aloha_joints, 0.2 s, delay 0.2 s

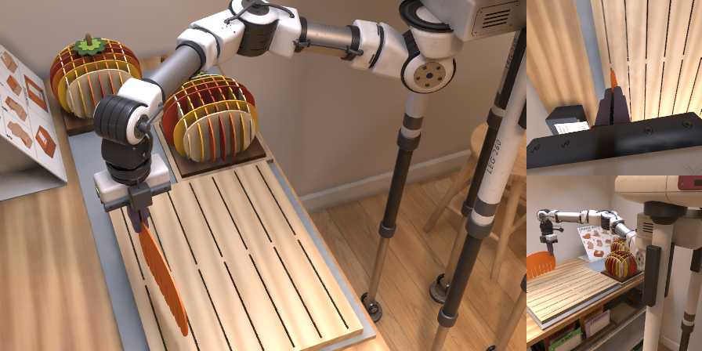R joints 20 106 -94 65 -75 93 -53, 858 140 201, 1 0 -100, -99 -13 -1, 2. Torso joints 681. Base. Camera 926 901 1016, -26 -68 -69, -94 35 1
[0.358, 1.842, -1.639, 1.139, -1.300, 1.620, -0.918, 0.02, 0.681, 0.000, 0.000, 0.000]

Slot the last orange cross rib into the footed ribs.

[0.590, 1.888, -1.573, 1.344, -1.261, 1.640, -1.260, 0.00, 0.682, 0.000, 0.000, 0.000]
